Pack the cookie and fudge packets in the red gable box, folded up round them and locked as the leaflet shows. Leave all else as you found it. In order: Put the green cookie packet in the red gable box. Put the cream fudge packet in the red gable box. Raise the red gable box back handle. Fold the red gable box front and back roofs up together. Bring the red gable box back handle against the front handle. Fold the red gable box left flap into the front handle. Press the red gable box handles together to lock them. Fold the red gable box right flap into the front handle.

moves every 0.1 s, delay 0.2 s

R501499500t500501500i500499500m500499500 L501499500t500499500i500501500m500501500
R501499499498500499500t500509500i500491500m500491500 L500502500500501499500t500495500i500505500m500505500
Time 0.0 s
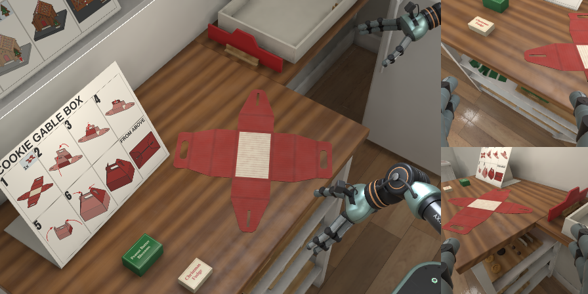C549 R608808608410534473472502596126t500425646i512574647m488574647e717780569 L555814468430571510515500599126t500575645i512426647m488426647e630753393

R500498499496500498500t500512500i500488500m500488500 L497505500499503498500
R498497499491500496500t500511500i500489500m500489500 L491512502497506497500t500495500i500505500m500505500
R496496499487501493500t500508499i500490499m500490499 L485520504495509495500t500496500i500504500m500504500
R495496499484501491500t500507500i500489500m500489500 L477527505495513493500t500496501i500503501m500503501
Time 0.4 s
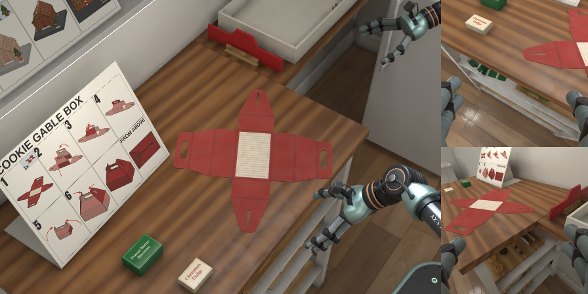C549 R608808608411535471472506596112t500435646i512564647m488564647e716780569 L554816469432573512518501598123t500571646i512431647m488431647e628752393

R496496499483501490500t500506500i500489500m500489500 L469529506495516492500t500488503i500510502m500510502
R496495499483501490500t500506500i500488500m500488500 L461526506496517492500t500499501i500502501m500502501
R496495499484502489500t500507500i500490500m500490500 L453521506499517494500t500492502i500507501m500507501
R497494499484502489500t500507500i500496500m500496500 L447511505502515497500t500505498i500496499m500496499
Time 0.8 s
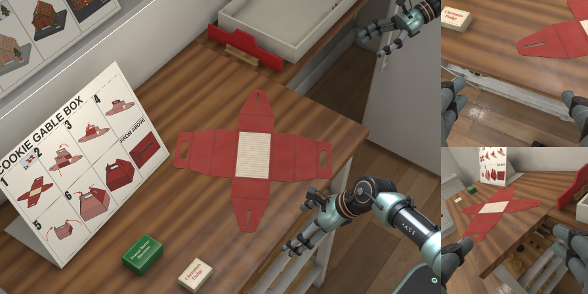C549 R606807608415539464476532592092t500443646i512552647m488552647e712779572 L544828471443580518536505593109t500563647i512437648m488437648e620755397

R498494499484502488500t500508500i500496500m500496500 L445501503504512500500
R498494499485502488500i500500499m500500499 L448493502504509502500i500495498m500495498
R498494499485502488500t500505500i500492499m500492499 L453488500505506504500
R499494499485503487500t500501500i500499500m500499500 L464488499504504505500
